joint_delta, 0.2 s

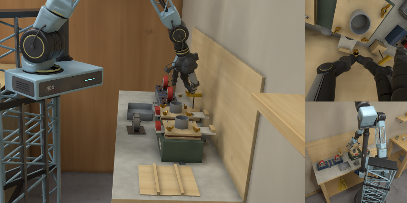R joints -22 27 26 121 4 15 -113, 475 479 223, 9 38 -92, -89 44 9, 0, tips 0 -12 175, 30 107 171, 0 9 177, -30 94 176. Torso joints 661. Camera 1332 -962 672, -57 77 -30, 79 61 6

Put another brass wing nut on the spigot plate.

R577510521490532523397501t500509496i500502499m500485493r500500500
